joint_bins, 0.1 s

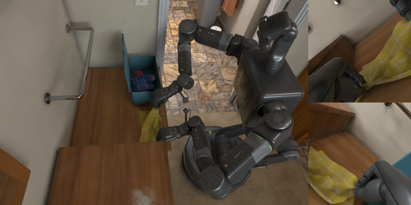R joints 101 28 -112 118 31 -70 97, 502 -38 98, 19 2 -98, 96 19 20, 0, tips 13 39 126, 17 53 126, 2 50 127, -12 47 121, -28 49 110. L joints 74 39 -103 122 0 -90 105, 483 129 30, 37 5 -93, -92 -14 -37, 0, tips 14 -37 125, 22 -51 126, 3 -49 126, -13 -47 122, -28 -49 109. Torso joints 197. Base. Camera 544 628 1021, -2 -60 -80, -100 -1 3

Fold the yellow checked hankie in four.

126 128 128 133 122 122 133 0 128 128 128 128 128 128 128 128 128 128 128 128 128 128 128 128 128 128 128 128 128 128 0 128 128 128 128 128 128 128 128 128 128 128 128 128 128 128 128 128 128 128
